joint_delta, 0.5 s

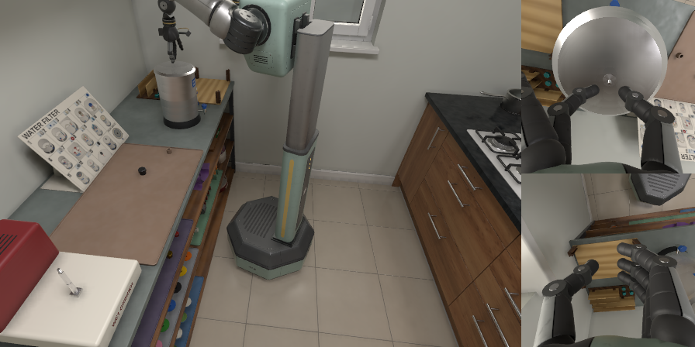R joints 143 66 -138 117 -84 18 27, 438 -404 1221, 0 -1 -100, -28 96 -1, 25, tips 0 -23 145, 23 21 147, 0 21 146, -23 20 146. L joints 114 0 -119 76 -68 29 101, 585 -9 1184, 3 2 -100, -44 90 1, 26, tips 0 24 145, 23 -103 129, 0 -20 147, -23 -102 130. Torso joints 919. Base. Camera -408 1148 1723, 30 -69 -66, -91 -42 3

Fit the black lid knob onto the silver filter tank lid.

R500500500500500500500499t500500500i500500500m500500500r500500500 L505499497500501507500498t500498499i500500500m500500500r500499499 B500500500
